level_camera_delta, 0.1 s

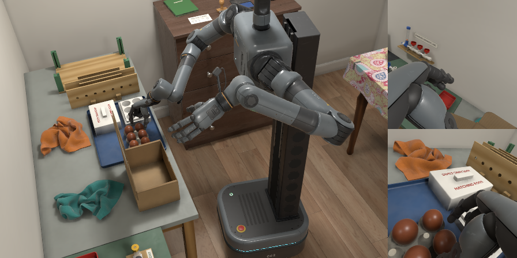R -338 1388 1550, -16 94 -31, -83 4 56, 35, tips 17 11 124, 27 81 125, 6 44 75, -13 40 66. L -98 970 1083, -75 57 34, 42 1 91, 96, tips 17 13 122, 29 -106 123, 6 -107 125, -18 -107 121. Base. Camera 1456, -4 68 73, 100 6 0

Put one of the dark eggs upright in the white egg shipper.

R501515501500500500501t500500500i500500500m500500500r500500500 L500500500 B500500500
